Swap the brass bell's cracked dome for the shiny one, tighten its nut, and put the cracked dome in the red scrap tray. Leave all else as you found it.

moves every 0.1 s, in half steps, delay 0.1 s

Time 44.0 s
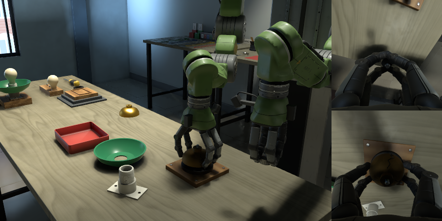C519 R521608458500600500572500431070t519458646i518544647m482542647r482456647e548560530 L556587415500600500558500581000t520501646i518495645m482498645r482505646e608547468

R502472502m500478497
R498448502
R495424506
R476422517
R448438534
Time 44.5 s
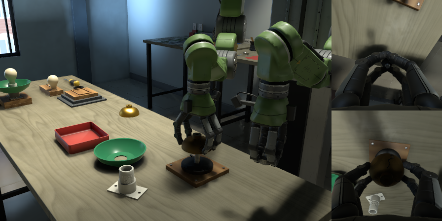C519 R519594460499600500572500431069t519458646i518543646m482541647r482457647e547555528 L556587415500600500558500581000t520501646i518495645m482498645r482505646e608547468

R424464552
R414484563
R413496571
R417498575
R422498580
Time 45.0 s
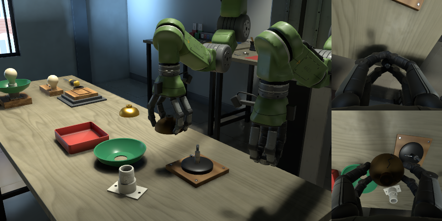C519 R497589476500600500572499431069t519458646i518543646m482541647r482457647e541552535 L555587415500600500558500581000t520501646i518495645m482498645r482505646e608547468

R426498582
R432500587
R435498591
R443498594
R449498597
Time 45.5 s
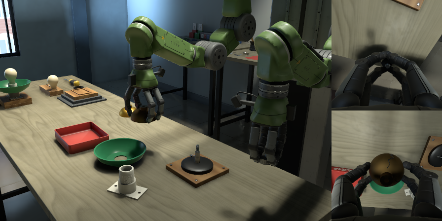C519 R480589496500600499572499431069t519458646i518543646m482541647r482457647e538551541 L556587415500600500558500581000t520501646i518495645m482498645r482505646e608547468

R456502602
R460504602
R468522589
R479550564
R490560537
